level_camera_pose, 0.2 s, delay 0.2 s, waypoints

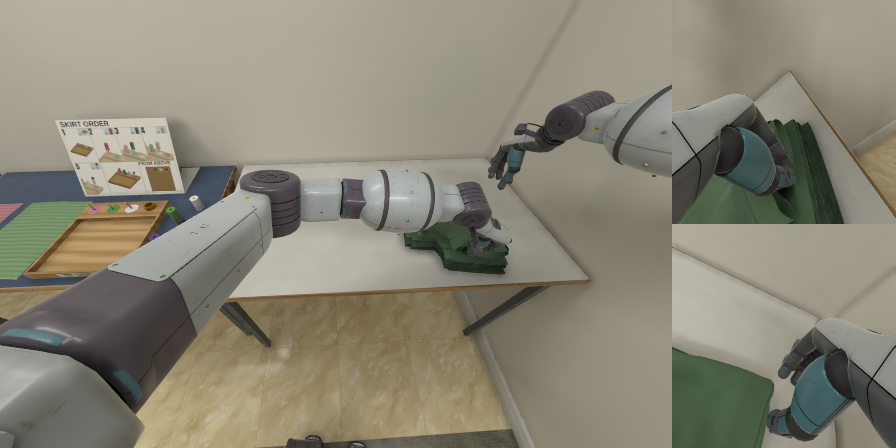R 533 459 591, -3 99 -15, 19 15 97, 46, tips 22 24 153, 30 91 155, 6 91 154. L 436 585 393, 5 99 14, -100 6 -5, 0, tips 21 -48 154, 25 -67 156, 9 -56 79. Base. Camera 662, 0 76 65, 100 0 0
R633615398497599485519515597046t500500500i500500500m500500500 L609646348505599514400506495000t500500500i500500500m500500500 B500500500

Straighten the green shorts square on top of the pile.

R633615398497599485518515597047m500501501 L607646348505599514400506494000t503470488i506529487 B499500500
